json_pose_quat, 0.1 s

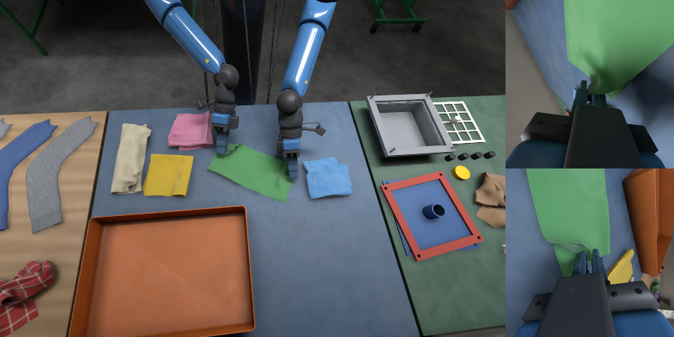R 388 -55 27, 69 -6 -72, 69 -23 68, 12. L 467 181 27, 70 17 -70, -71 23 -66, 13. Base. Camera 738 10 704, -39 5 -92, 0 100 6
{"right": {"position": [0.388, -0.055, 0.027], "rotation": [0.253, 0.735, 0.566, 0.274], "gripper": 0.012}, "left": {"position": [0.467, 0.181, 0.027], "rotation": [0.348, -0.594, 0.704, -0.175], "gripper": 0.013}, "base": [0.000, 0.000, 0.000]}

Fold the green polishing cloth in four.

{"right": {"position": [0.382, -0.056, 0.029], "gripper": 0.020}, "left": {"position": [0.460, 0.179, 0.029], "gripper": 0.017}}
